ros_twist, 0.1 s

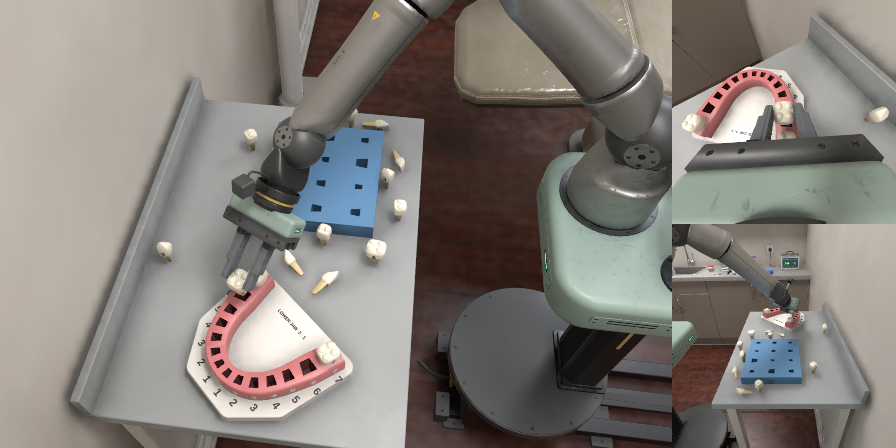R 631 254 104, 33 67 -66, 89 -45 -1, 30. Base. Camera 428 694 904, 7 -57 -82, -99 -13 0

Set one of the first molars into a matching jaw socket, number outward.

twist: {linear: {x: 0.000, y: 0.000, z: -0.064}, angular: {x: -0.08, y: -0.10, z: 0.09}}
gripper: {position: 0.026}
cmd_vel: {linear: {x: 0.000, y: 0.000}, angular: {z: 0.00}}
